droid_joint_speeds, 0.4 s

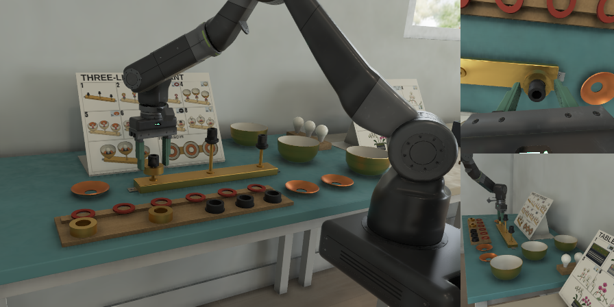R joints -43 54 66 0 61 34, 547 368 70, 0 0 -100, -17 99 0, 60. Torso joints 379. Base. Camera -441 705 416, 83 -47 -29, -48 -88 6

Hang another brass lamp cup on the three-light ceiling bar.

[-0.13, -0.15, -0.05, 0.00, 0.20, 0.13, 0.43, 0.000, 0.000, 0.000, 0.000]
